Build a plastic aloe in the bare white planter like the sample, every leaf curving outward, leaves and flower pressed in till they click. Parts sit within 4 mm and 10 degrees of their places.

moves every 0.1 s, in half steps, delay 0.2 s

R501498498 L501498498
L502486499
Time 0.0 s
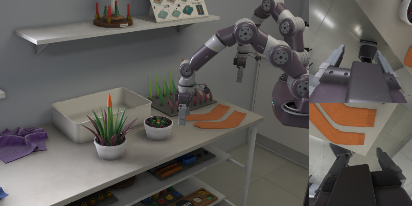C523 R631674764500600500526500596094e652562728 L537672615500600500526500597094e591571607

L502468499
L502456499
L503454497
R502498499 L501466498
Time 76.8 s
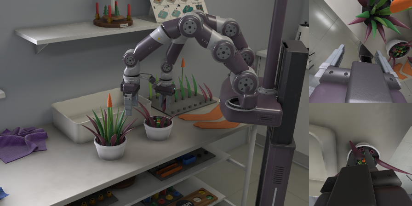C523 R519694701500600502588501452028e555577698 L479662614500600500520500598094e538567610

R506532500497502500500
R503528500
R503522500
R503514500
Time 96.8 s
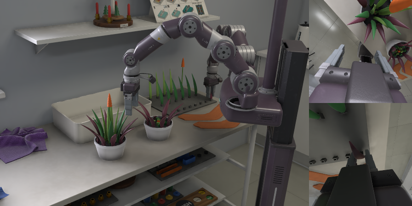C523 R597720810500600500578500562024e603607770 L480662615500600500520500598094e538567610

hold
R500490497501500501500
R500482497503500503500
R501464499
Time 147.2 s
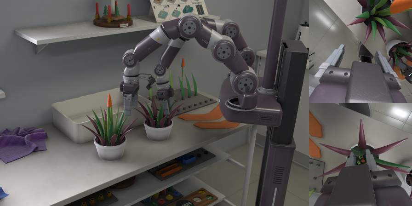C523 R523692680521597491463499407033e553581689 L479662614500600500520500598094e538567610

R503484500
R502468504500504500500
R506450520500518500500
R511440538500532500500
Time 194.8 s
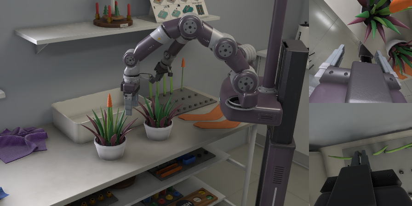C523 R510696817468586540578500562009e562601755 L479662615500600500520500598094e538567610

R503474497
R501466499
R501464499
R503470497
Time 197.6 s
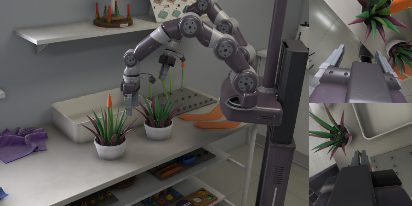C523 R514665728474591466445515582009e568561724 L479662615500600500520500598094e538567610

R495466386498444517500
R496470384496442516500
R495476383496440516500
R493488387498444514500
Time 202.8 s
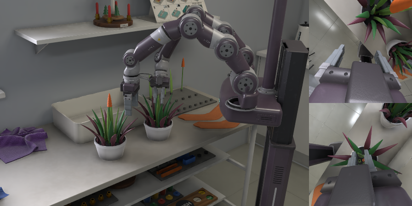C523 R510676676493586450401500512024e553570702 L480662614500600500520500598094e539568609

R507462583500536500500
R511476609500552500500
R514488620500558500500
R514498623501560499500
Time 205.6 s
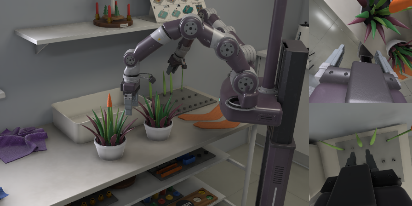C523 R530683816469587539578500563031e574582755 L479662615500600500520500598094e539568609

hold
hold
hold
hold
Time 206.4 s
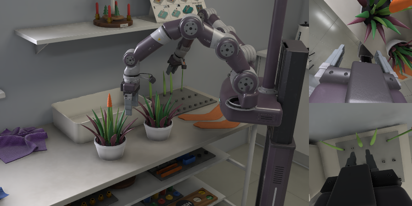C523 R530683816469587539578500563031e574582755 L480662615500600500520500598094e539568610

R495510506
R484526518
R471544533
R463554545
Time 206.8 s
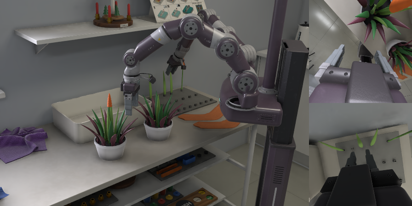C523 R528686818469587539578500563031e573586756 L480662615500600500520500598094e539568609

R469542536
R481524520
R493508507
hold
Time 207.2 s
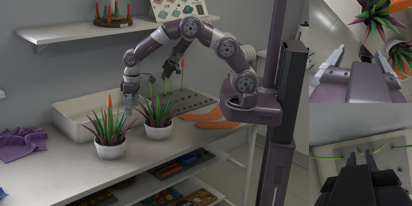C523 R522696826469587538578500563031e569601760 L479662615500600500520500598094e539568610

hold
R501498499500502500468
R501498499
hold
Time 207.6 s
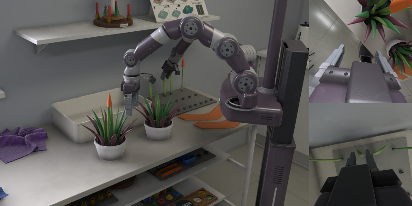C523 R521696826469587539578500562023e569601760 L480662615500600500520500598094e539568609

hold
hold
R503494497501498501500
R504488496503500503500
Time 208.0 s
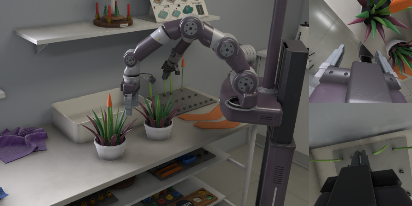C523 R521696826469587539578500562009e569601760 L479662615500600500520500598094e539568609

R504480496503500503500
R501474496
R503468497
R501464499
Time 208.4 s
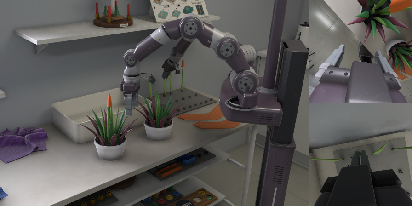C523 R522693826468586540578500563009e570598760 L480662615500600500520500598094e539568609

R503470497
R501478499
R501488499
hold
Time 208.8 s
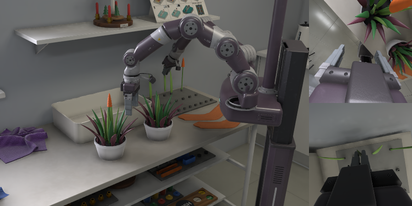C523 R522687826468586540578500563009e571594758 L480662615500600500520500598094e539568610

hold
R503488491
R506478479
R513472451
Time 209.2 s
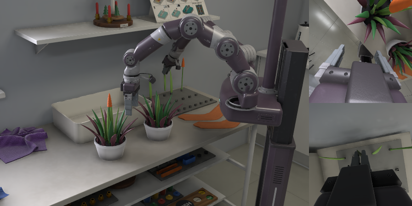C523 R522686826468586540578500563009e571593758 L479662615500600500520500598094e539568610

R519470422499498499500
R521466399496490496500
R522466383491484495500
R519466375487478491500
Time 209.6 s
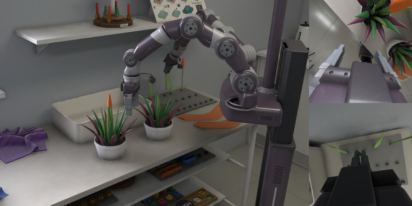C523 R524681813468586540577500564009e571583753 L480662615500600500520500598094e539568609

R516468372483474486500
R510468372481472485500
R503470374483474486500
R494468374488474489500
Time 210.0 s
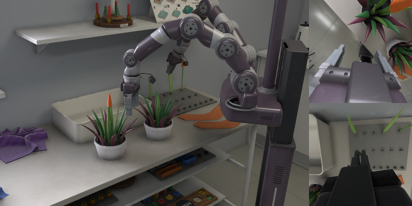C523 R527674787469591526566501575009e573568741 L480662615500600500520500598094e539568610

R489466374491476492500
R485466373496476496500
R480464375500478500500
R478462378503478503500
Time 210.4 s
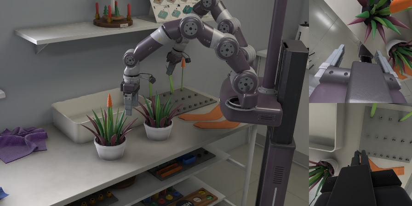C523 R525666756472595514549502587009e575556724 L479662615500600500520500598094e539568610

R476460379503478506500
R475460381503478511500
R472460378505476515500
R468460377503476517500
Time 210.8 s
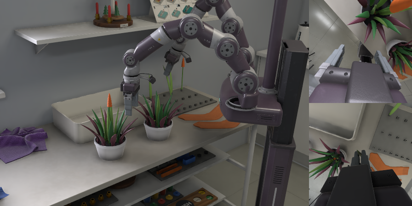C523 R520658731465593513534500594009e579550709 L479662614500600500520500598094e539568610

R463462375503476517500
R460474373502478516500
R459492374499480513500
R460518391497486509500
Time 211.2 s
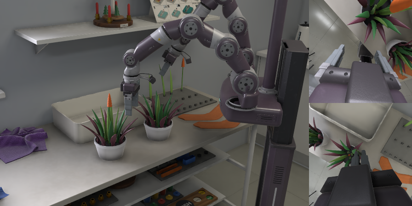C523 R512651705453588509518499598009e584548698 L479662614500600500520500598094e539568610

R462540412e461544463
R474564443
R486578468499498501500
R497562486
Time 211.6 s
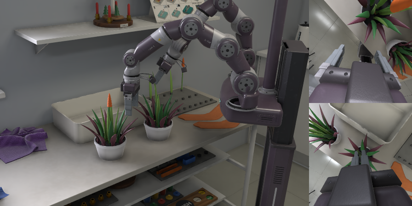C523 R503659687450586506513500599009e577557690 L479662614500600500520500598094e539569610

R503540497
R504522501
hold
hold
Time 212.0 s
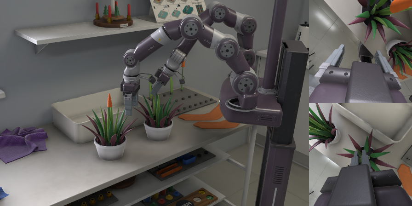C523 R503669685449586505512501599012e576567689 L480662614500600500520500598094e539569609

hold
hold
hold
R503500503
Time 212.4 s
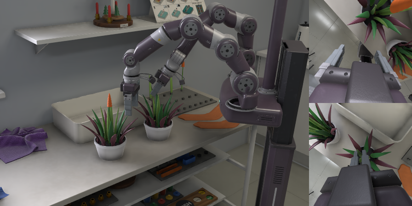C523 R502669685449586505512501599012e576567689 L479662614500600500520500598094e539569609

hold
hold
hold
R503508506
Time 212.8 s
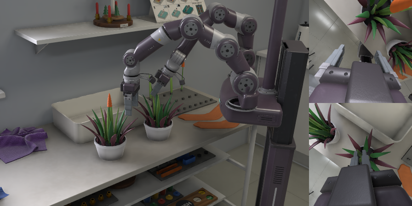C523 R502670685449586505512501599012e576567689 L479662614500600500520500598094e539569609

R503518511503500500500
R502524510
R502526504
R501522501
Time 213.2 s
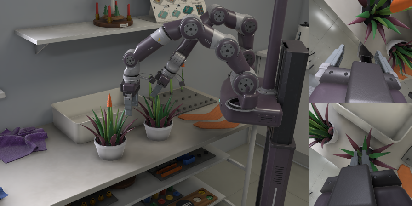C523 R502673687449586506512500599012e575570690 L479662614500600500520500598094e539569609

R503514500
R503510500
R503508500
R503506500
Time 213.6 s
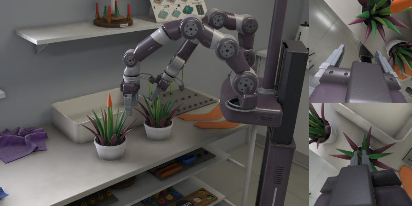C523 R502677687449586506512500599012e575574690 L479662614500600500520500598094e539569609

R503504500
R501502501
hold
hold
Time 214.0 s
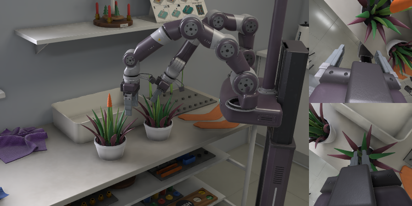C523 R502679687449586506512500599012e575576690 L479662614500600500520500598094e539569610

hold
R503504500
R504512501
R504514501
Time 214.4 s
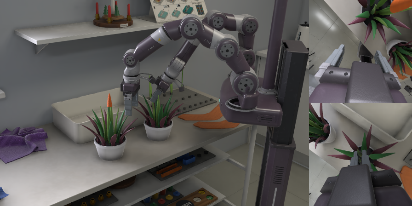C523 R502679687449586506512500599012e575576690 L479662614500600500520500598094e539569609

R504518501
hold
hold
hold
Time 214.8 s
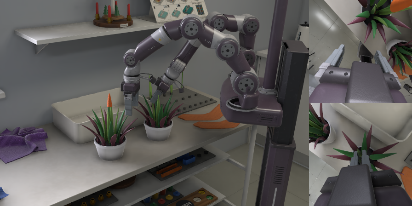C523 R502680687448585507512500599012e576578690 L480662614500600500520500598094e539569610

R506508503
R506502503500500497512
R504500501
hold
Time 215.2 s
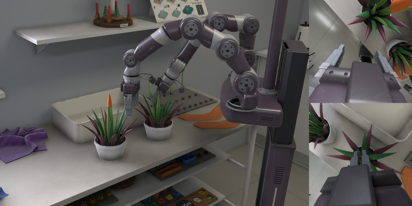C523 R502680687448585506512500599014e576578690 L479662614500600500520500598094e539569610

hold
R504496501
R503484500
R501468501500500497500
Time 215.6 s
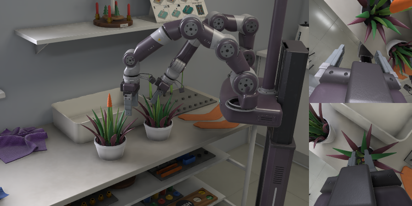C523 R503680687449586506512500599024e576577690 L479662614500600500520500598094e539569609

R506446505500502494500
R517430514500504492500
R539438531498504487500
R561460549498506484500
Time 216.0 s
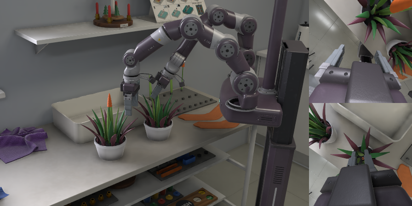C523 R504669688452587507513499599024e575565690 L479662614500600500520500598094e539569609

R579488565498506482500
R589510572497506480504
R586520572498508482500
R576520568498506482500
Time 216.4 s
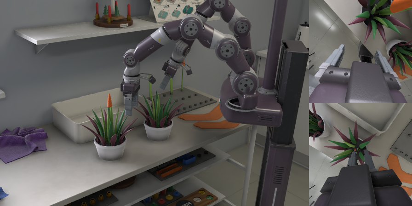C523 R520665701464593506517500599028e577553697 L480662614500600500520500598094e539569609

R564516560498506484503
R550510549498504487500
R540502543498504490500e505496527 Le497498500
R534500540498504490500
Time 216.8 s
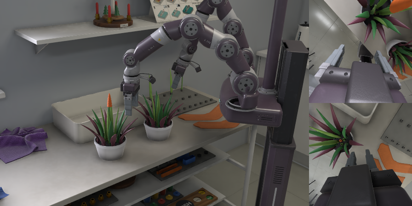C523 R534669713474596506521500598031e576550704 L479662614500600500520500598094e538568610

R541498538497504489500
R549492556497504489500
R564496581497504483500e527500544
R570492598497506480500e531502548
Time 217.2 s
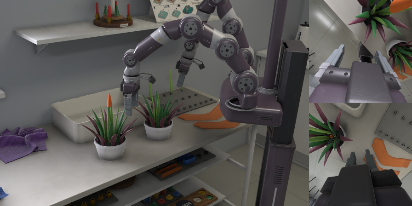C523 R542669722482598505524500597031e580549709 L479662614500600500520500598094e539568609

R570486604497508480500e530500547
R567482598498508482500e524500544
R562482591498506484500e521502542
R549486571500502489500e517504532
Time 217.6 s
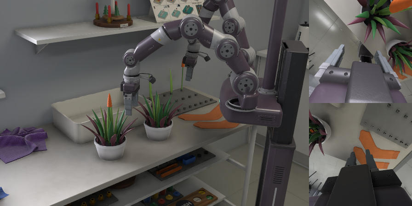C523 R556666743494600501528501596031e587549720 L479662615500600500520500598094e539569609

R533492547501502493500e509504520
R519494526e505502510
R507496510e500500503
Re499500499
